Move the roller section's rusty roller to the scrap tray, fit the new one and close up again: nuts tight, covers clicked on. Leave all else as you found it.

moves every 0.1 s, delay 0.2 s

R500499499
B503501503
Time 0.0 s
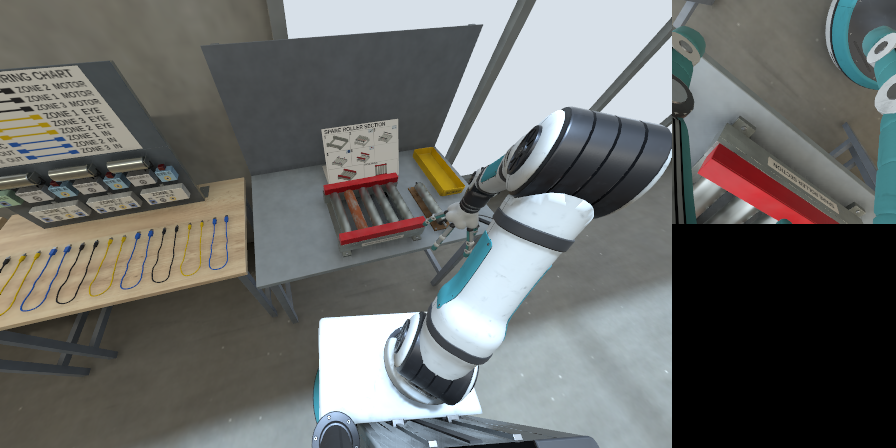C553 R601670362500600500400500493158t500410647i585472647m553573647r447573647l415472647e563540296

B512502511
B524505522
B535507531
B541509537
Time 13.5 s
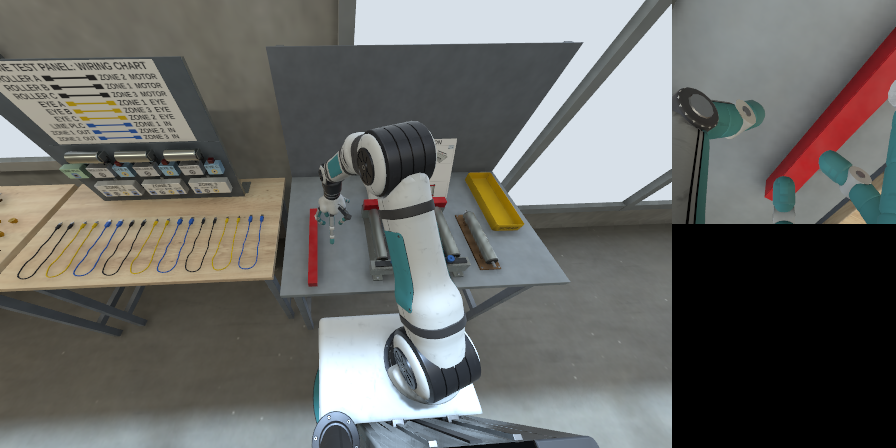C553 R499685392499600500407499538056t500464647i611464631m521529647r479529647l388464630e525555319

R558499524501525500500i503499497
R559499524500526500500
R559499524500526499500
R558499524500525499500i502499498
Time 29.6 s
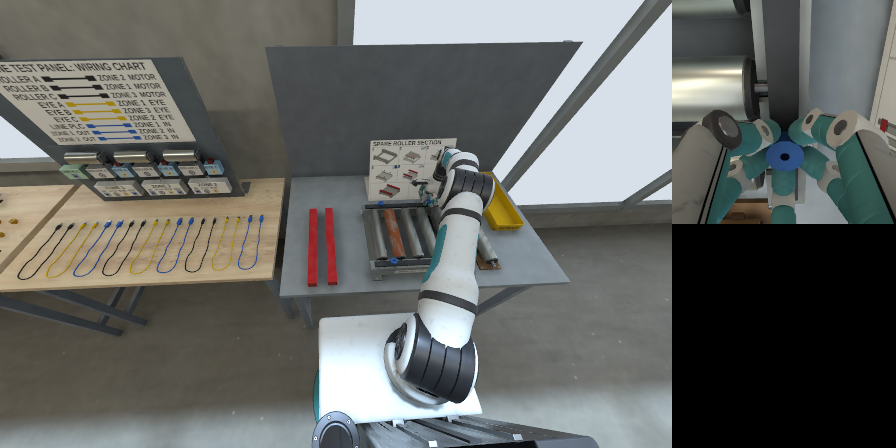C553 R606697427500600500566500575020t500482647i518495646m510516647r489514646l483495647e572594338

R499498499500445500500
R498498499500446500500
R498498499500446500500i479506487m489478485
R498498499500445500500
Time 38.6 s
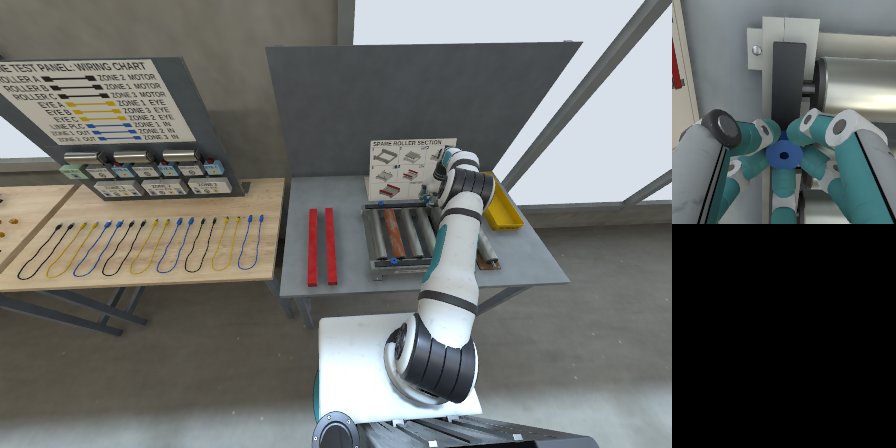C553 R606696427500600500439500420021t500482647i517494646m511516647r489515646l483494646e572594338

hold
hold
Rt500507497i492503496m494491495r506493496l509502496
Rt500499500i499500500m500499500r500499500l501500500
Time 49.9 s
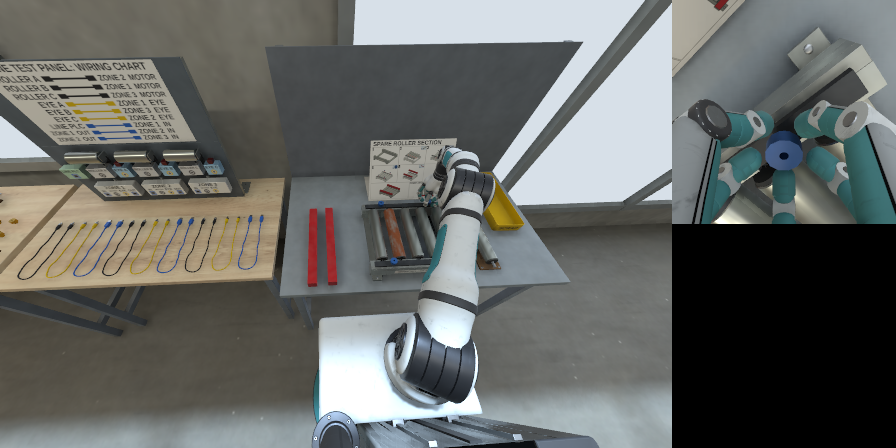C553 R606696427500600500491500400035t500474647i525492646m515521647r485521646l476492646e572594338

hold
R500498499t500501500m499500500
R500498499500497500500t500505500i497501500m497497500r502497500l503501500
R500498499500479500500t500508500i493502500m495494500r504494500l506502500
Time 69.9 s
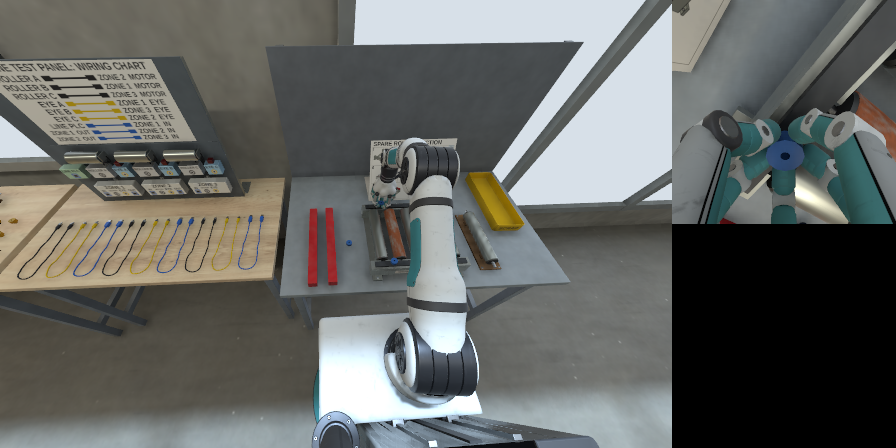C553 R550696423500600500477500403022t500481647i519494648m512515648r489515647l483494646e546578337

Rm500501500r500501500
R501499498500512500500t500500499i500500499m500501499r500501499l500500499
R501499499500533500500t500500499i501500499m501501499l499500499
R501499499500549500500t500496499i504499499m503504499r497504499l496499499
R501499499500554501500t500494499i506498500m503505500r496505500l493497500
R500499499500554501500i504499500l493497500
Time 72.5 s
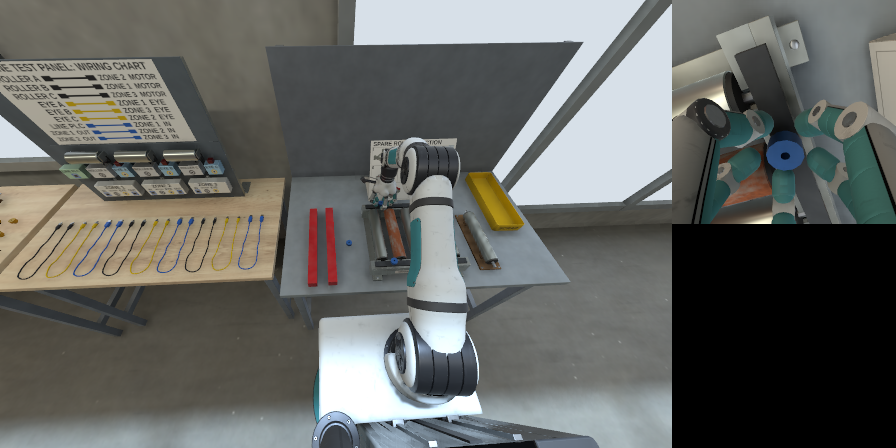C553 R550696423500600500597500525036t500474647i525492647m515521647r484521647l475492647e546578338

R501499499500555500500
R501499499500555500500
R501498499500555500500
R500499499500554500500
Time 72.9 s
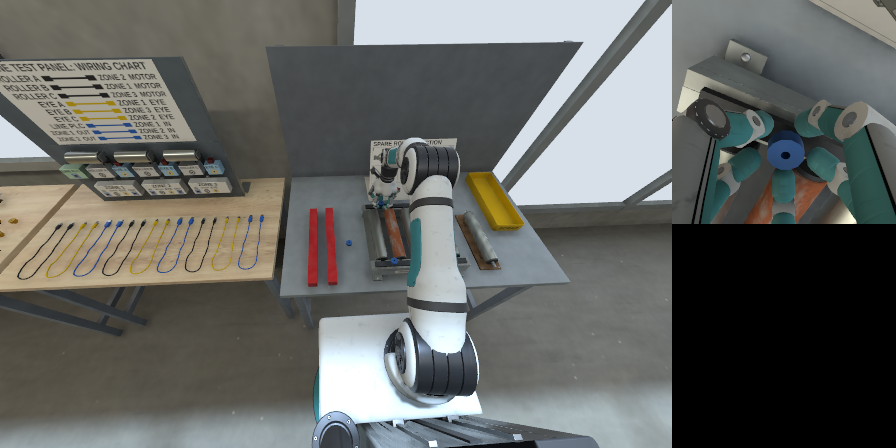C553 R550696423500600500579500439036t500474647i525492647m515521647r484521647l475492647e546578338

R500499499500549500500
R500499499500530500500
R501499499501511500500
hold
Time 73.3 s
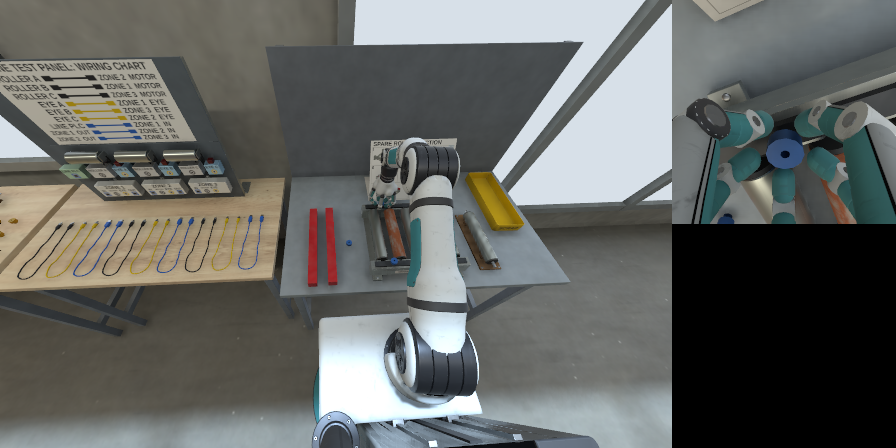C553 R550696423500600500519500402036t500474647i525492647m515521647r484521647l475492647e546578338

hold
hold
hold
hold
R501499499
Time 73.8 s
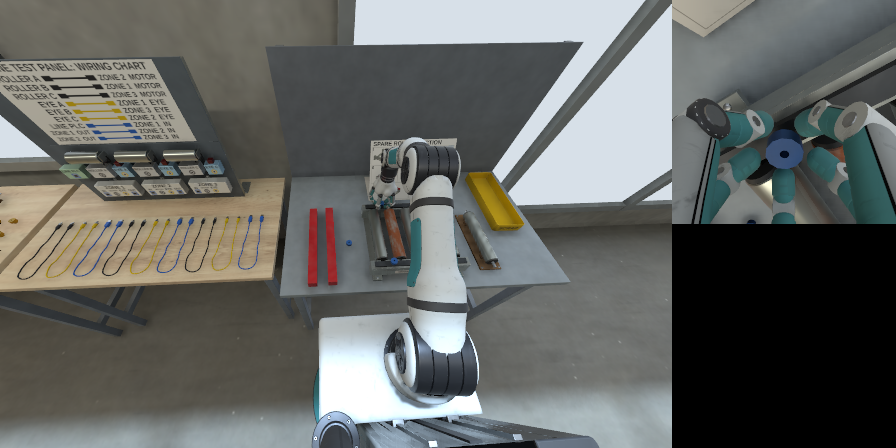C553 R550696423500600501515501401036t500474647i525492647m515521647r484521647l475492647e546577337

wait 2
Ri499500500r501500500l501500500
Rt500504500i496501500m497497500r503497500l504501500
R501499499500497500500t500507500i492502500m495494500r505494500l507502500
R501499499500479500500t500510500i490503500m494491500r506492500l510503500
R501499499500459500500t500505500i494502500m497495500r503495500l506502500
R500499499500449500500t500499499i498501499m498497499r501499499l501501499
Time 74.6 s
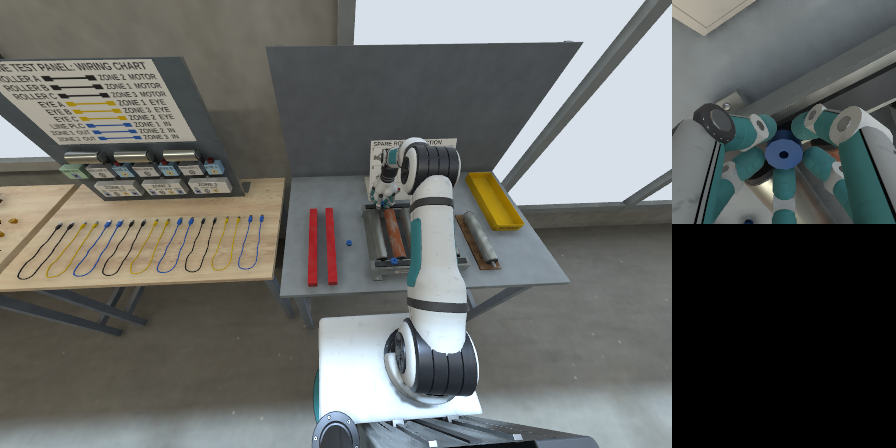C553 R550696424500600501527501404024t500480647i519494648m512516647r488516647l481494647e546578337

R500500499500446500500t500505496i491502495m496493495r505493495l507503495
R500500499500445500500t500511495i485504492m492488492r509488492l514505492
R500499499500446500500t500514493i480505488m489484489r512484489l519507489
R500498499500446500500i480505488
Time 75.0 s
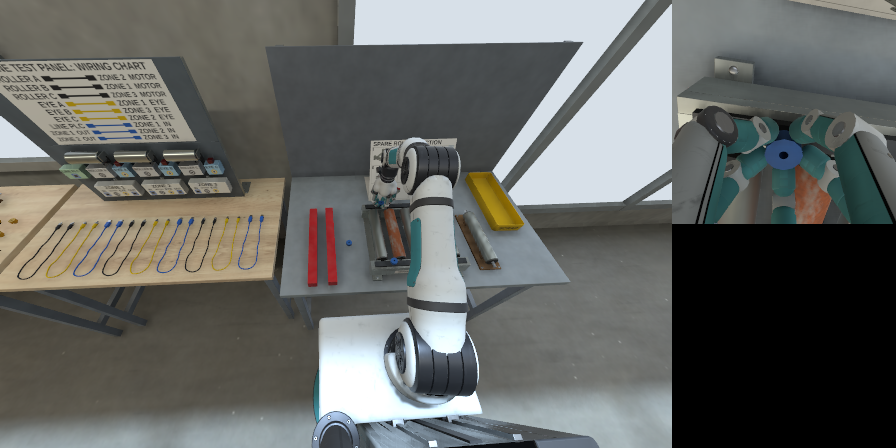C553 R550696424500600500581500441022t500480646i518495647m511515647r489515647l482494647e546578338

R500498499500445500500m489484489
R500498499500445500500l517507490
R500498499500445500500i480503489
R500498499500445500500
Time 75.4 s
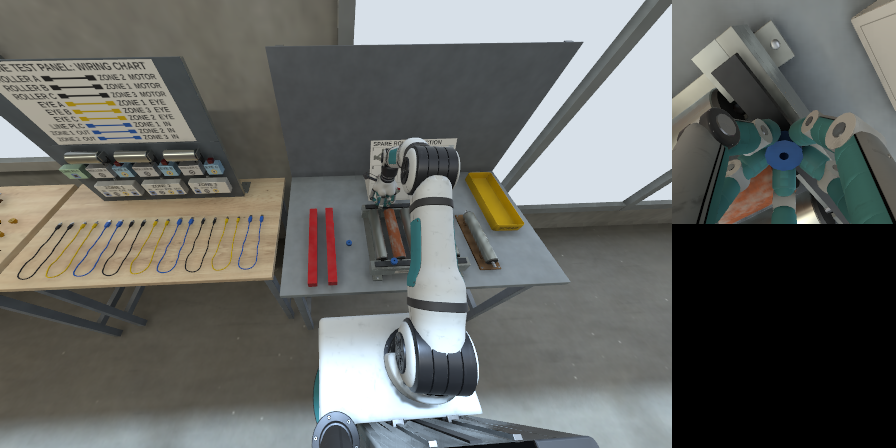C553 R550696423500600500598500517021t500482646i518496647m510515647r489515647l483494646e546578337

R501498499500446500500
R501498499500446500500
R500498499500445500500
R500498499500445500500
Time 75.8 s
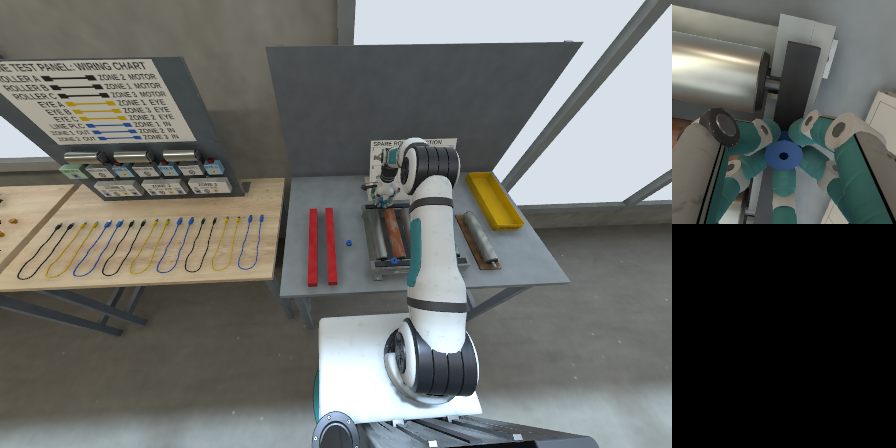C553 R550696424500600500548500588021t500482646i518495647m510515647r489515647l483494646e546578338

R500498499500445500500
R501498499500445500500
R501498499500446500500
R501498499501446500500
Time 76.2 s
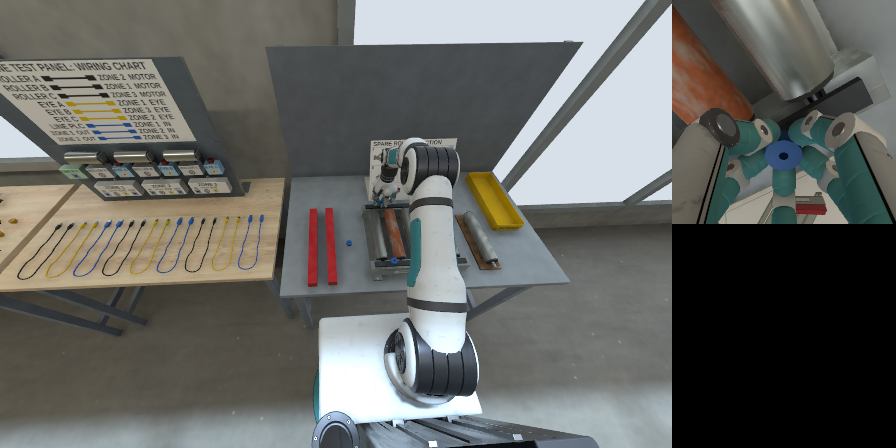C553 R550696424500600500469500595021t500481646i518495647m510515647r489515647l483494646e546578338

R500498499501445500500
R500498499500445500500
R501498499500445500500t500512494i480502489m490483489r512485489l517508490
R501498499500446500500
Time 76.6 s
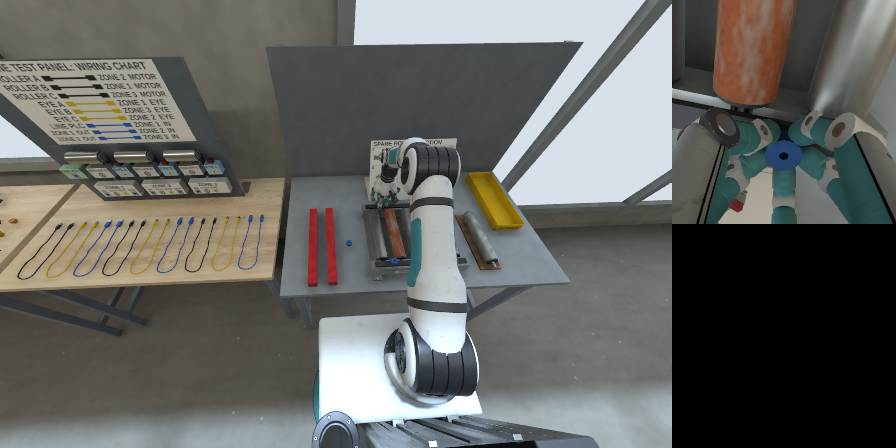C553 R550696424500600500415500553021t500481646i518495647m510515647r489515647l483494646e546578337

R501498499500446500500
R501498499500445500500
R501498499501445500500
R501498499501445500500
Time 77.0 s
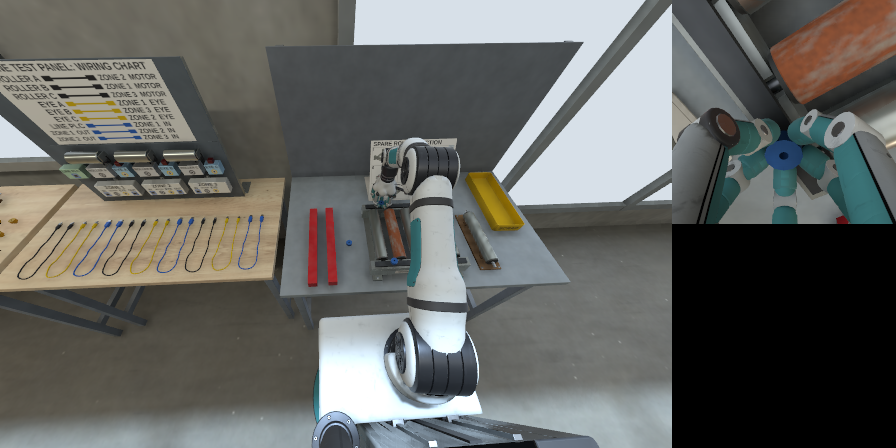C553 R550696424500600500403500476021t500481646i518494647m511515647r490515646l482494646e546578338

R501498499500445500500
R500498499500446500500
R500498499500458500500
R501498499501479500500
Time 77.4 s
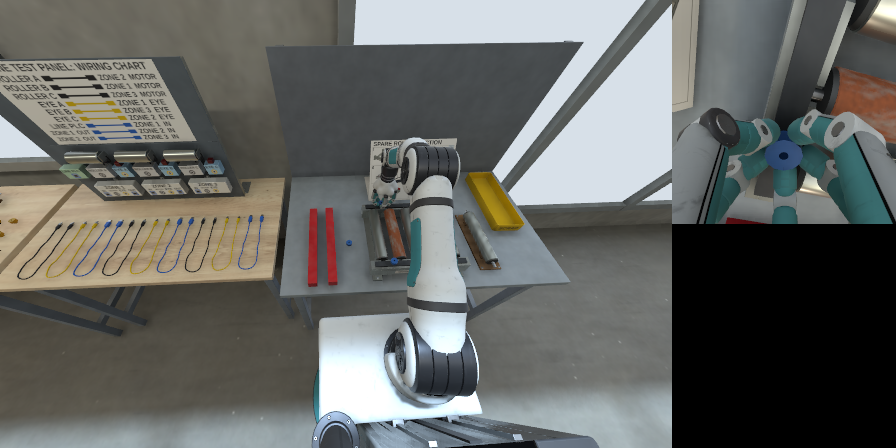C553 R550696424500600500450500413021t500481646i518494647m511515647r490515646l482495646e546578338

R501499499501494500500i480503488m489484489r510484489l517507490
hold
hold
Rt500506497i489502495m494492495r506492495l509503495
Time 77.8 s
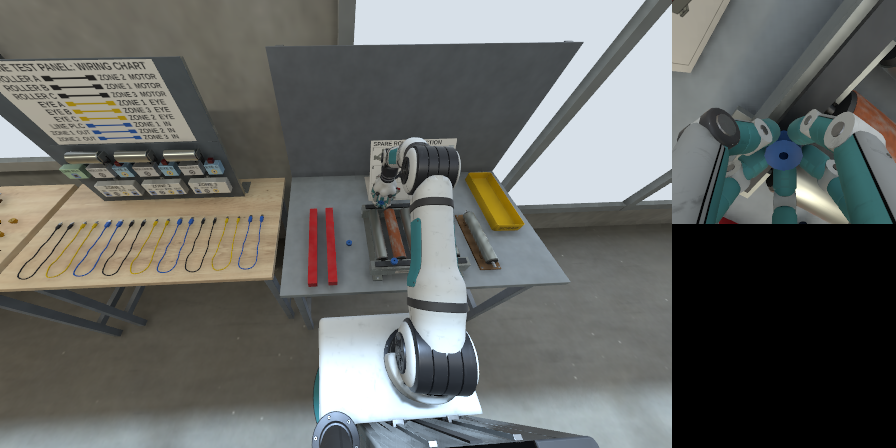C553 R550696424500600500476500403022t500481646i518494647m511515647r489515647l482494647e546578337

Rt500501500i500500501m500499500r501500500l501500500
Rt500499500i501500500m501500500r500501500l499500500
R500499499500504500500m501500500
R501499499500522500500t500499499i500499499m500500499r500500499l499500499
R501499499500542500500i501499499m500501499r499500499
R501499499500552501500t500495499i505498499m502504499r497504499l495498499
R500499499500554501500t500495501i506498500m503506500r495505500l494497500
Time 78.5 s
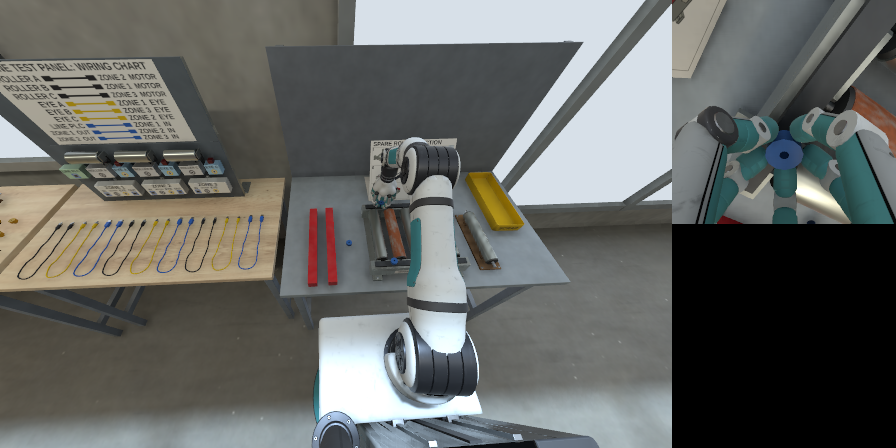C553 R550696424500600500464501407025t500479647i520494647m513516647r489517647l480494647e546578337

R500499499500555500500i504499500r497504500l495498500
R500499499500555500500m502502500l498499500
R501499499500555500500r500500501
R501499499500555500500
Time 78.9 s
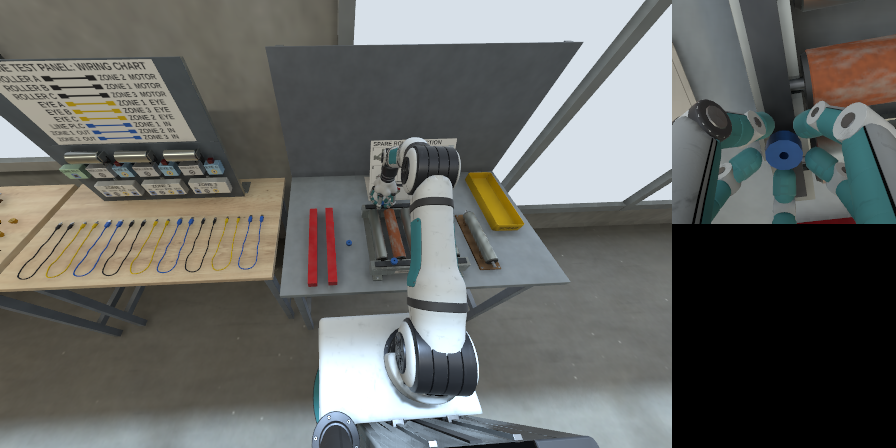C553 R550696424500600500405500469036t500474647i524492647m515521647r485521646l475492646e546578337

R501499499500554500500r500499500
R500499499500554501500
R500499499500555501500
R501499499500555500500
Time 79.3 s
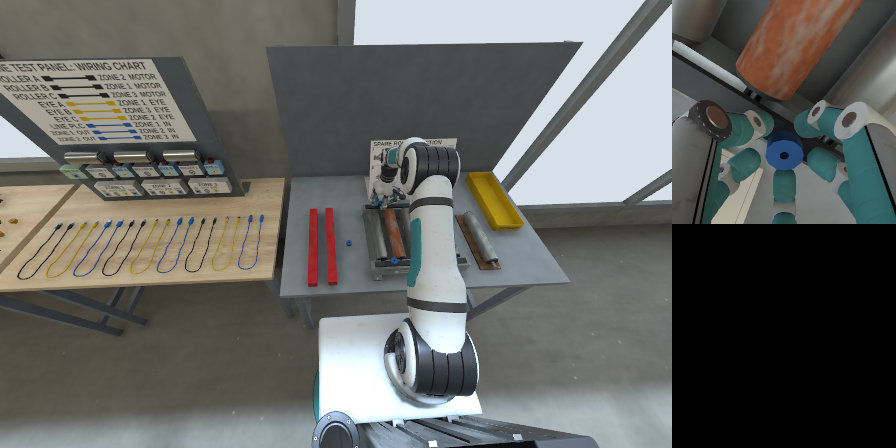C553 R550696424501600500407500537036t500474647i525492647m516521646r485521647l475492646e546578338

R501499499500554500500
R500499499500554500500
R501499499500555500500
R501499499500555501500
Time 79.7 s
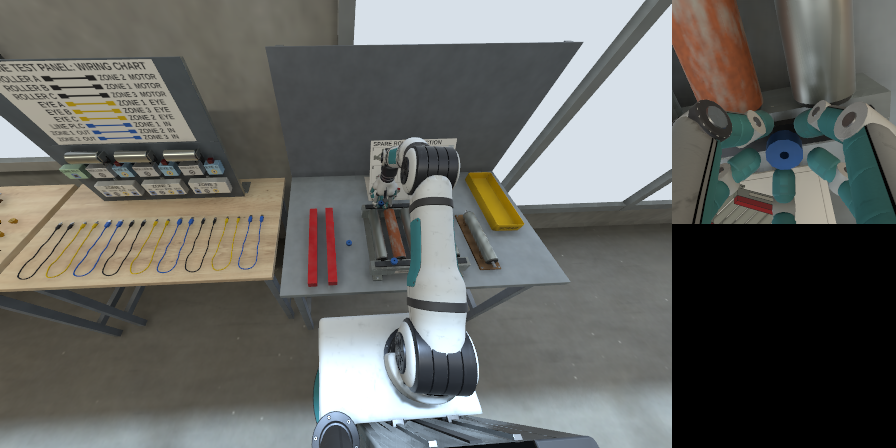C553 R550696424500600500472500596036t500474647i525492647m516521646r485521646l475492646e546578338

R501499498500554501500
R500499498500554500500
R500499499500555500500
R500499499500555500500
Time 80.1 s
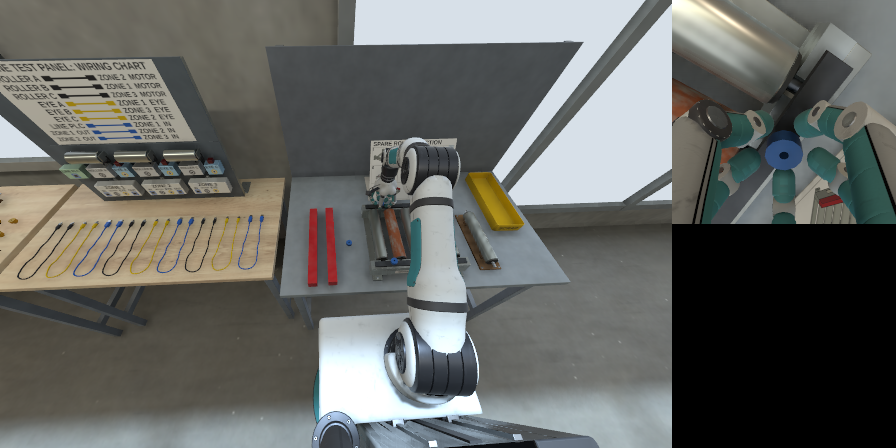C553 R550696423500600500549500587036t500474647i525492647m516521646r485521646l475492646e546578338

R501499499500554500500
R501499499500554500500
R501499499500555500500
R501499499501555500500
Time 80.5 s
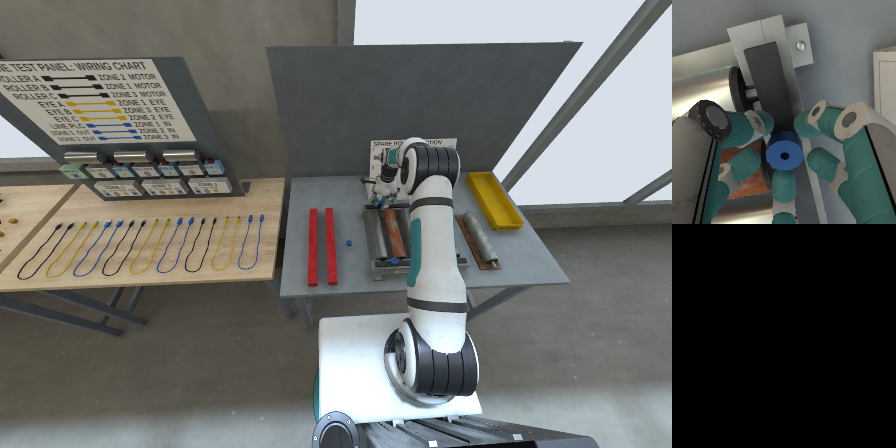C553 R550696424500600500597500525036t500474647i525492647m516521646r485521646l475492646e546578338

R501499499501554500500
R500499499500554500500
R500499499500555500500
R500499499500555500500
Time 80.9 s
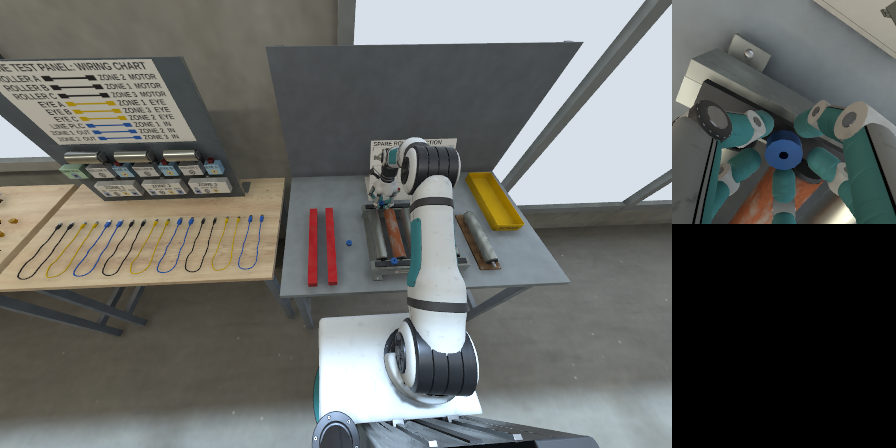C553 R550696424500600500585500448036t500474647i525492647m516521646r485521646l475492646e546578338

R501498499500554500500
R501499499500541500500
R501499499500519500500
hold
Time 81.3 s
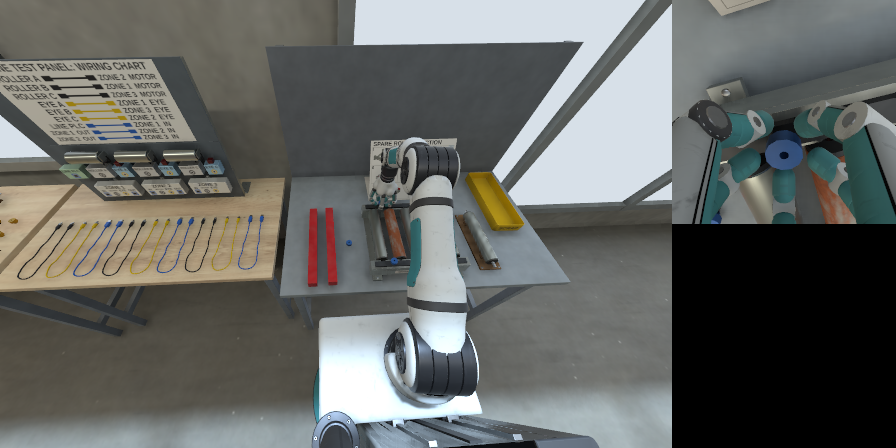C553 R550696424500600500524500403036t500474647i525492647m516521646r485521646l475492646e546578338

hold
R500499499t500502499l499500500
Rt500505499i496501500m498498500r502497500l502501500
R500499499501497500500t500508500i493502500m496495500r504494500l506502501
R501499499500479500500t500510500i490503500m494492500r506492500l509503500
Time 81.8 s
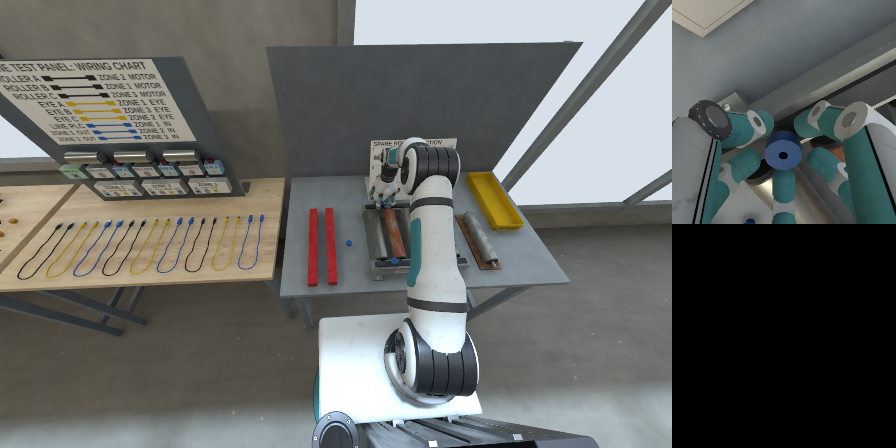C553 R550696424500600500515500401036t500474647i525492647m516521646r485521646l475492646e546578338

R501499499500460500500t500505500i495502500m494492500r503496500l510503500
R501500499500449500500t500499499i499500500m497496500r501500500l505502500
R500500498500446500500t500506497i493501496m497496497r505494496l505501497
R500500498500445500500t500512495i486504493m493490493r509488493l511504493
